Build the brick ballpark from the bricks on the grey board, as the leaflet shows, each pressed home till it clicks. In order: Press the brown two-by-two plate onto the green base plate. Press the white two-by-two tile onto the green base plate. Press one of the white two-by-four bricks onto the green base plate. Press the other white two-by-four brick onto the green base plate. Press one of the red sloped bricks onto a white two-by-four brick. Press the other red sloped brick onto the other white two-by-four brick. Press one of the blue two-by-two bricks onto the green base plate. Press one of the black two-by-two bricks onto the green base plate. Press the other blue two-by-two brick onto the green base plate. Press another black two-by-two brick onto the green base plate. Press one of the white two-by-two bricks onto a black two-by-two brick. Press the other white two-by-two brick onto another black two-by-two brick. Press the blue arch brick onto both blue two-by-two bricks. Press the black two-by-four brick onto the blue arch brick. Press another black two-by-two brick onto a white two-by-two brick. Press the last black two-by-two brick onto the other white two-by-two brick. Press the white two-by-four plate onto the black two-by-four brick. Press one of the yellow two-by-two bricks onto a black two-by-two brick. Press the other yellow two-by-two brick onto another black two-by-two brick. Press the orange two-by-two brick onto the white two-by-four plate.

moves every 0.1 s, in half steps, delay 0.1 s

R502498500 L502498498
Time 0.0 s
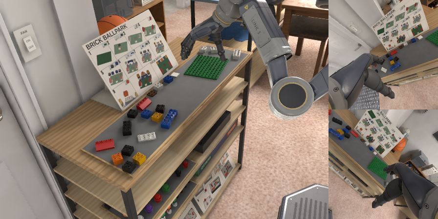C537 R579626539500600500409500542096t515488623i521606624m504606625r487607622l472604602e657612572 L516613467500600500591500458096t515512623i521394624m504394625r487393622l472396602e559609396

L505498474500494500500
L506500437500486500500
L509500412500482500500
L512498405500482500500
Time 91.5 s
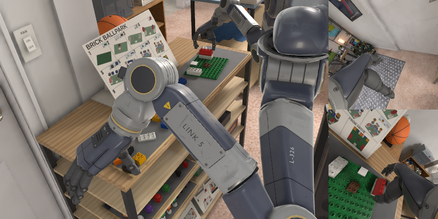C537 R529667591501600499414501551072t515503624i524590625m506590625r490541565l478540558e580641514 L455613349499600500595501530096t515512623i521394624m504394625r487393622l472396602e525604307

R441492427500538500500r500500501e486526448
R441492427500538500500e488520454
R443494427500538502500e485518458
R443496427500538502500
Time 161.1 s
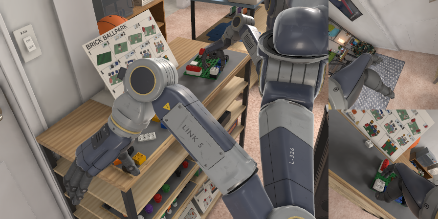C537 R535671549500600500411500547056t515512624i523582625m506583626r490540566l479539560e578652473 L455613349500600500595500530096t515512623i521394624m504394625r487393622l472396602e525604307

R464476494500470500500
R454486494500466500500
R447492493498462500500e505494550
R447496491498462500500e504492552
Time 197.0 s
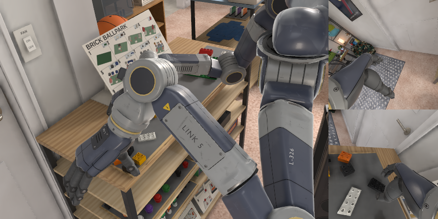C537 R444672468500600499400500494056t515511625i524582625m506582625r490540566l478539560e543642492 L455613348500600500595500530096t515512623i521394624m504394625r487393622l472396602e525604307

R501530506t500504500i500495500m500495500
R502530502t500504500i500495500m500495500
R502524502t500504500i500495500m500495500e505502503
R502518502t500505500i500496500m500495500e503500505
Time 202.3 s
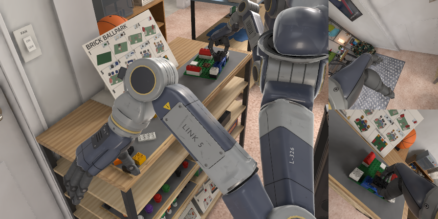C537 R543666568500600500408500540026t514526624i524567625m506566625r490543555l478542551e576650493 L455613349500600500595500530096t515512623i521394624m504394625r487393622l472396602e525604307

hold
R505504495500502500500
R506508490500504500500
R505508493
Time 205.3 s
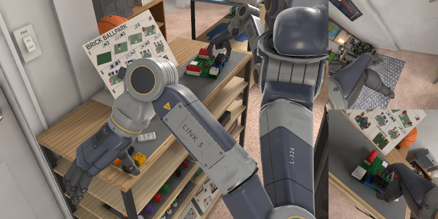C537 R544670567500600500409500542052t514514624i524580625m505581625r490541560l478540555e576651490 L455613349499600500595500530096t515512623i521394624m504394625r487393622l472396602e525604307

Rt501501500l500500502
Rr500500502
hold
R502488500t500505500i500495500m500495500r500499502l501499501
R502468500
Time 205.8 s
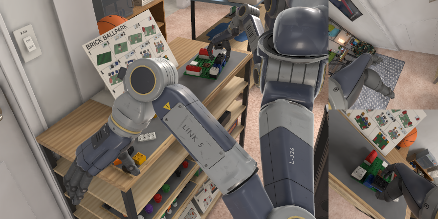C537 R544670566500600500409500542051t515514624i524579625m506580625r490541565l478540558e576651490 L455613349499600500595500530096t515512623i521394624m504394625r487393622l472396602e525604307

R496458493t500505500m500495500
R485464477t500509499i499496500m500496499r500500499
R468474456t500501500i500499500m500499500r499500500
R453482435
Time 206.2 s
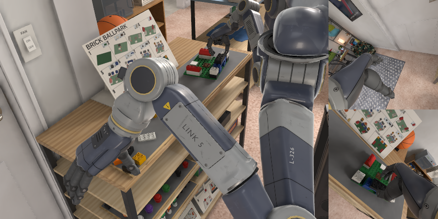C537 R542663564500600500409500542038t515521624i524574625m506573625r490540566l479539559e576650492 L455613349499600500595500530096t515512623i521394624m504394625r487393622l472396602e525604307

R443488420
R439490417
R439492417r501500500
R440496417500498502500
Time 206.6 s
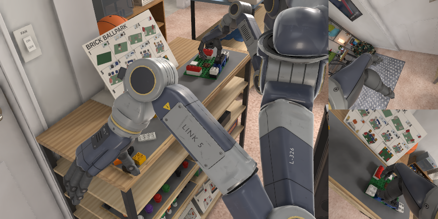C537 R530660548500600500409500542039t515520624i524574625m506573625r489540566l479539559e576652481 L455613349500600500595500531096t515512623i521394624m504394625r487393622l472396602e525604307

R440498417
R439496417
R439498417
R440500417
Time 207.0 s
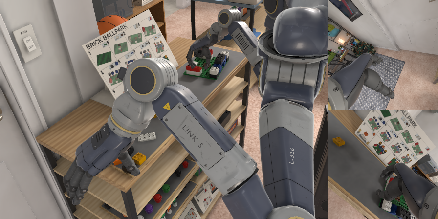C537 R516659530500600501409500541039t515520625i524574625m506573625r490540566l479539559e579652472 L455613349499600500595500530096t515512623i521394624m504394625r487393622l472396602e525604307

R439500417498498500500
R439500417
R439500419
R440500417
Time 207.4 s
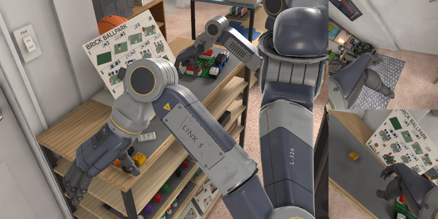C537 R502659511500600500409500541039t515520625i524574625m506573625r490540566l479539559e581652471 L455613348500600500595500530096t515512623i521394624m504394625r487393622l472396602e525604307

R440502417
R439504419500498502500
R439504419
R439504417e442492552
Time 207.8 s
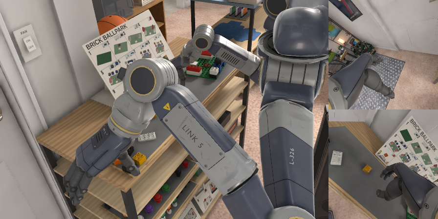C537 R488660493500600500408500540039t515520625i524574625m506573625r490540566l479539559e577652478 L455613348500600500595500530096t515512623i521394624m504394625r487393622l472396602e525604307

R439504417
R441506419
R440506417498498500500
R441508419
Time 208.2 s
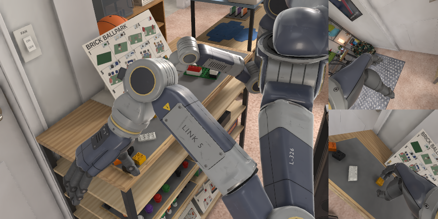C537 R474661475500600501408500540039t515520625i524574625m506573625r490540566l479539559e562650488 L455613349500600500595500530096t515512623i521394624m504394625r487393622l472396602e525604307

R439510419
R441512419
R441514421
R442518423
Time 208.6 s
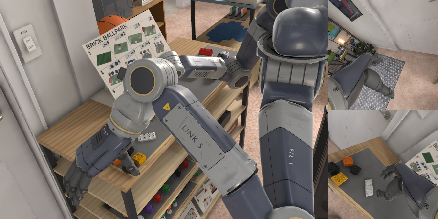C537 R461663456501600501408500539039t515520625i524574625m506573625r490540566l479539559e544644488 L455613348500600500595500530096t515512623i521394624m504394625r487393622l472396602e525604307

R449522429
R459526444e455472473
R473528463
R488528484
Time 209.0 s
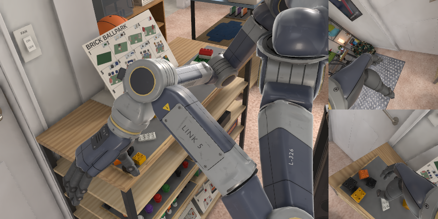C537 R449668441501600501408500539039t515520625i524574625m506573625r490540566l479539559e531637481 L455613348500600500595500531096t515512623i521394624m504394625r487393622l472396602e525604307

R497520497
R502510502
hold
hold
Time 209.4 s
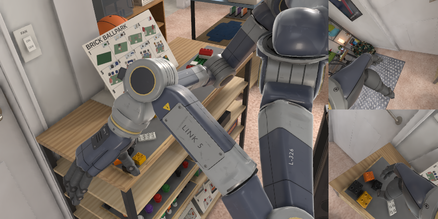C537 R447673438500600500408500539039t515520625i524574625m506573625r490540566l479539559e530636479 L455613349500600500595500530096t515512623i521394624m504394625r487393622l472396602e525604307

hold
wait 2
R505496503
hold
hold
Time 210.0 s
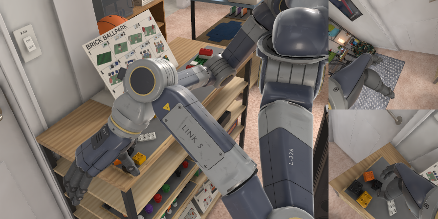C537 R447673438500600500408500539039t515520625i524574625m506573625r490540566l479539559e530636480 L455613348500600500595500530096t515512623i521394624m504394625r487393622l472396602e525604307

hold
R502508502500498500500
R502516502
R502522502
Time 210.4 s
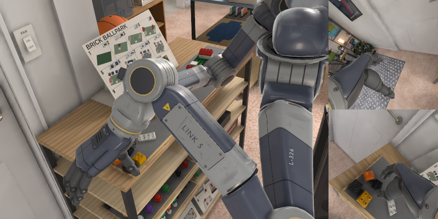C537 R447674439500600500408500538039t515520625i524574625m506573625r490540566l479539559e531636480 L455613348500600500595500530096t515512623i521394624m504394625r487393622l472396602e525604307

R502522502
R502520502
R502518502
R502512500
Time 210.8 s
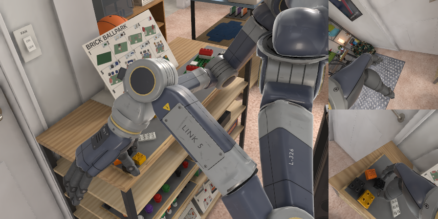C537 R447679439500600500408500538039t515520625i524574625m506573625r490540566l479539559e532637480 L455613348500600500595500530096t515512623i521394624m504394625r487393622l472396602e525604307

R502506502
R502502502
hold
hold
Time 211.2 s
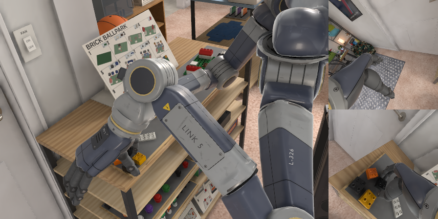C537 R447681438500600500408500538039t515520625i524574625m506573625r490540566l479539559e532638479 L455613348500600500595500530096t515512623i521394624m504394625r487393622l472396602e525604307

Rt500505500i500496500m500496500
Rm500495500
Rt500505500i500496500m500495500
Rt500505500i500496500m500495500
Rt499500500i500496500m500498500
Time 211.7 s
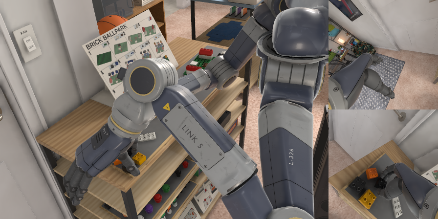C537 R447681438500600500408500538030t515524625i524570625m506569625r490540566l479539559e532638479 L455613348500600500595500530096t515512623i521394624m504394625r487393622l472396602e525604307

Rt500501500i499500500
Rt501511497i499497499m500495498r500500499l500500499
Rt502521494i499493498m500492497r500500497l500500498
Rt502526492i499489497m499488495l501500497
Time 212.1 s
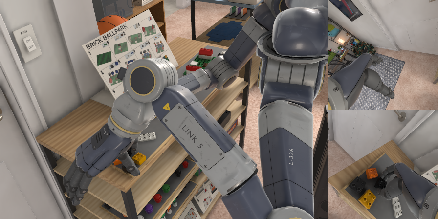C537 R447681438500600500408500538028t515525624i523569625m506568625r490540565l479539559e532638479 L455613348500600500595500530096t515512623i521394624m504394625r487393622l472396602e525604307

Rt502523492r500500497
Rt502523493i499488497m499487495r500500497l501501497
hold
Rr500500497l500500498
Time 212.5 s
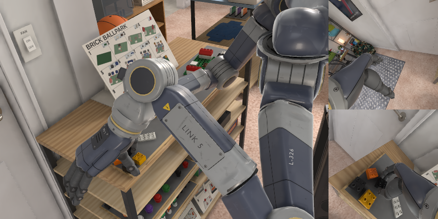C537 R447681438500600500408500538026t515527624i524568625m506567625r491540561l480539555e532638479 L455613348500600500595500530096t515512623i521394624m504394625r487393622l472396602e525604307

Rr499500497l500500498
hold
hold
R502472502m500488496r500501498l500501499
R505446505
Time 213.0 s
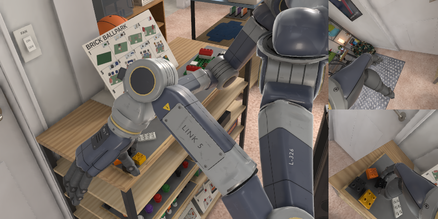C537 R447681438500600500408500538026t515527624i524568625m506567625r490540558l479540553e532638479 L455613348500600500595500530096t515512623i521394624m504394625r487393622l472396602e525604307

R517438523
R534444544r500501499l500501499
R549454565
R559466579e554526539
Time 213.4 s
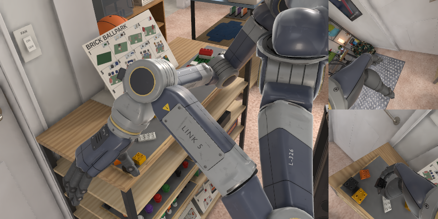C537 R450669443500600500408500538026t515527624i524568625m507567625r490541557l478541552e534638482 L455613348500600500595500530096t515512623i521394624m504394625r487393622l472396602e525604307

R562476585m499488495r500502499e565528535
R562480587500500500500e571530523
R562484587e574528512
R564488586e576526501
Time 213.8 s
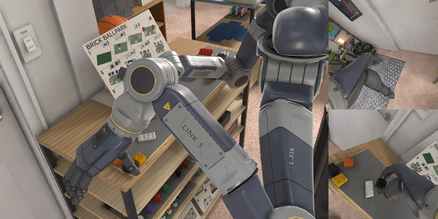C537 R463662461499600500408500538026t515527624i524568625m506567625r490543556l478542551e548645489 L455613349500600500595500530096t515512623i521394624m504394625r487393622l472396602e525604307

R564490586e576522491
R564490586502502500500
R564490586
R562492587
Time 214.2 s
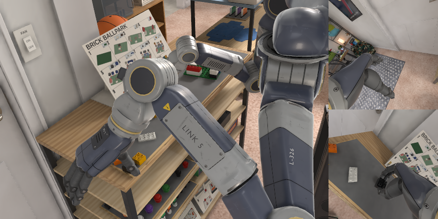C537 R476660479499600500408499539026t515527624i524568625m506567625r490543556l478542551e566650487 L455613348500600500595500530096t515512623i521394624m504394625r487393622l472396602e525604307

R562494587
R564494586500500498500
R564494586
R563496588
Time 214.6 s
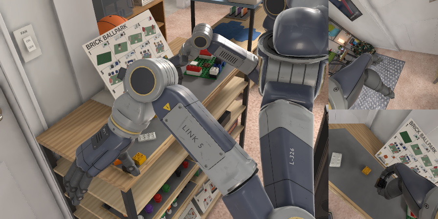C537 R490658498499600500408500539026t515527624i524568625m506567625r490543556l478542551e577652478 L455613348500600500595500530096t515512623i521394624m504394625r487393622l472396602e525604307

R563496588
R564496586500502500500
R564498586
R564500586
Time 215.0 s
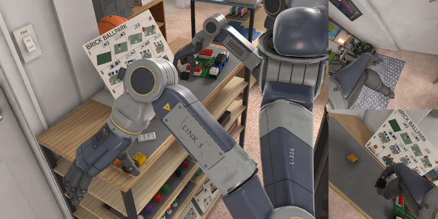C537 R503657517499600500408499540026t515527624i524568625m506567625r490543556l478542551e579652474 L455613348500600500595500530096t515512623i521394624m504394625r487393622l472396602e525604307

R562500587
R564500586502500498500
R565500588
R564500586
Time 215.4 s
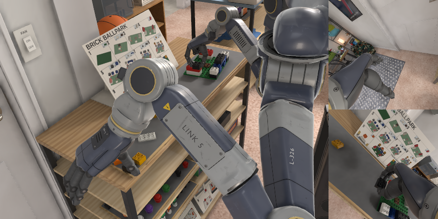C537 R517657536500600500408500540026t515527624i524568625m506567625r490543556l478542551e577652478 L455613349500600500595500530096t515512623i521394624m504394625r487393622l472396602e525604307

R564500586500502500500
R562502587e504490556
R562504587
R564504586
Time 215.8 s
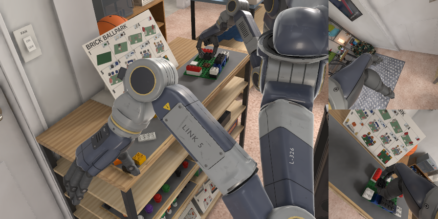C537 R531658555500600500408500540026t515527624i524568625m506567625r490543556l478542551e576651489 L455613349500600500595500530096t515512623i521394624m504394625r487393622l472396602e525604307

R564506584
R563508582
R556508576
R547512565
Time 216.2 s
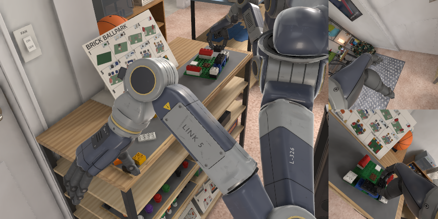C537 R544659574500600500408500540026t515527624i524568625m506567625r490543556l478542551e578647502 L455613349499600500595500530096t515512623i521394624m504394625r487393622l472396602e525604307

R535520546
R522526526
R510526510
R504524501
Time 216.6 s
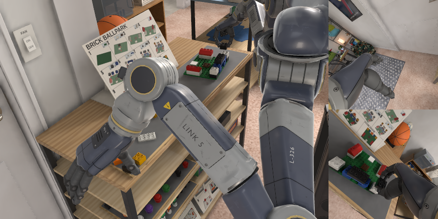C537 R552664584500600500408500540026t515527624i524568625m506567625r490543556l478542551e579644508 L455613349499600500595500530096t515512623i521394624m504394625r487393622l472396602e525604307

R502514500
R502504500
hold
hold
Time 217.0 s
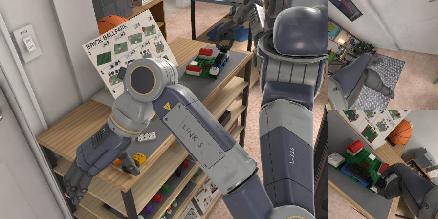C537 R552667585500600500409500540026t515527624i524568625m506567625r490543556l478542551e579644507 L455613349500600500595500530096t515512623i521394624m504394625r487393622l472396602e525604307

hold
hold
R499498496
hold
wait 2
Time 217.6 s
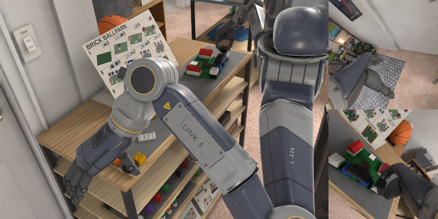C537 R552667584500600500409500540026t515527624i524568625m506567625r490543556l478542551e579645507 L455613349499600500595500530096t515512623i521394624m504394625r487393622l472396602e525604307

R506502499
R510506498
R507508496
R503506497
R502506500
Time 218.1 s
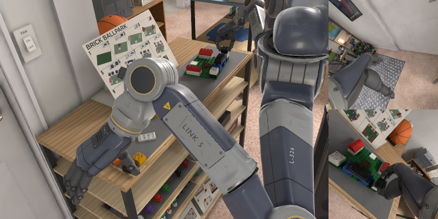C537 R553668584500600500409500540026t515527624i524568625m506567625r490543556l478542551e579645506 L455613349499600500595500530096t515512623i521394624m504394625r487393622l472396602e525604307

R502506500
hold
Rt501523493
hold
R502504500
R502506500
R502510500
R502514500
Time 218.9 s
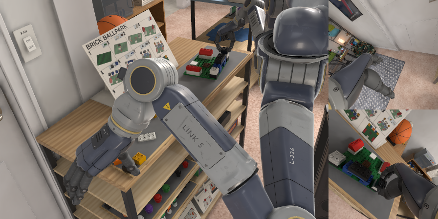C537 R553669584500600501409499541026t515526624i524568625m506567625r490543556l478542551e579645506 L455613349499600500595500530096t515512623i521394624m504394625r487393622l472396602e525604307

R502520500
R502526500
R502522500
hold
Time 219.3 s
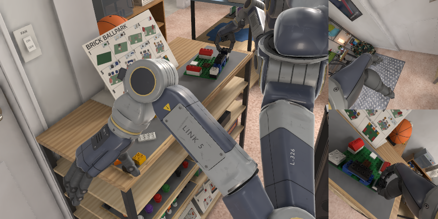C537 R553670584499600501409499541026t515526624i524567625m506567625r490543556l478542551e579645506 L455613348499600500595500530096t515512623i521394624m504394625r487393622l472396602e525604307

hold
R502510500t500518495i499491498m500492498
R502502500t500506499i500497500m500497500
R502502500t500499500i500501500m500501500
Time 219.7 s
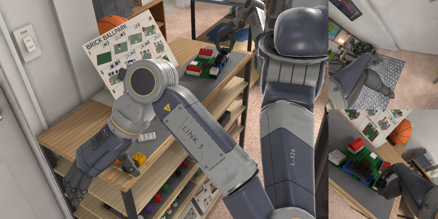C537 R553670584500600501409499541027t515526624i524568625m506567625r490543556l478542551e579645506 L455614348500600500595500530096t515512623i521394624m504394625r487393622l472396602e525604307

Rt500498500i500502500m500502500
Rt500497500i500503500m500503500
Rt500497500i500504500m500504500
R502498500t500490500i500509500m500509500r500498504l500500503
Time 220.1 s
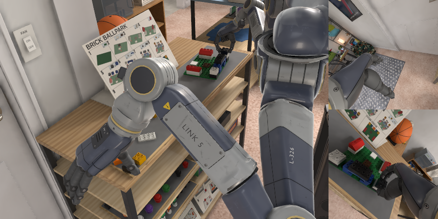C537 R553670584500600500409500540033t515523624i524571625m506570625r490543556l478542551e579645506 L455613349500600500595500530096t515512623i521394624m504394625r487393622l472396602e525604307

R502498500t500492500m500508500r500499504l500499503
R502496500t500498500i500501500m500502500r500498507l501498506
R502480500t500495500i500505500m500506500l500499503
R502460498500502500500r499500503l500500503
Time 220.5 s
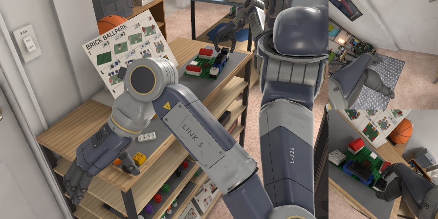C537 R553669584500600500409500540046t515516624i524577625m506577625r490541562l479540556e579645506 L455613349499600500595500530096t515512623i521394624m504394625r487393622l472396602e525604307

R492460483r500500502l500500502
R480470466500502500500r500500502
R465480442500504500500
R454484422498504500500r500500501l500500501
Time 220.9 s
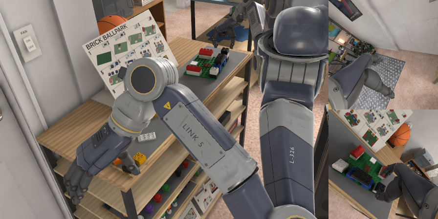C537 R550662579500600501409500542056t515511624i524582625m506583625r490541565l478540558e579645505 L455613349499600500595501530096t515512623i521394624m504394625r487393622l472396602e525604307

R447488411498504500500r500500501
R447492409500504500500
R447494411500504500500l501499501
R449496411498504500500
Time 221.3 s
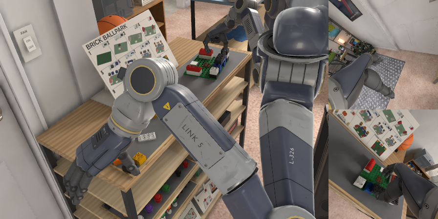C537 R538660560500600501411500545057t515511624i524582625m506583625r490541566l478540559e576650491 L455613349500600500595500531096t515512623i521394624m504394625r487393622l472396602e525604307

R449496411498504500500
R448496413500504500500
R448498413500504502500
R447500411498504502500
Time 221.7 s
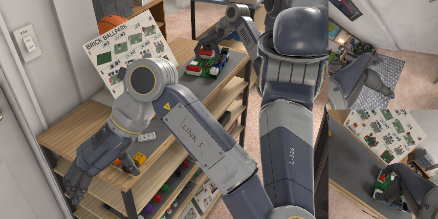C537 R526659541500600500412500548057t515511624i524582625m506583625r490540566l479539560e577652477 L455613349499600500595500530096t515512623i521394624m504394625r487393622l472396602e525604307

R447498411498504500500
R447498411500504500500
R448500413500504500500
R448500413498504500500
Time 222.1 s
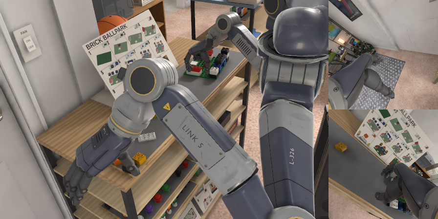C537 R514659521500600500414500551057t515511624i524582625m506583625r490540566l479539560e581652466 L455613348500600500595500530096t515512623i521394624m504394625r487393622l472396602e525604307

R448500413498506502500
R448502413
R448504413500504500500
R448504413500504500500
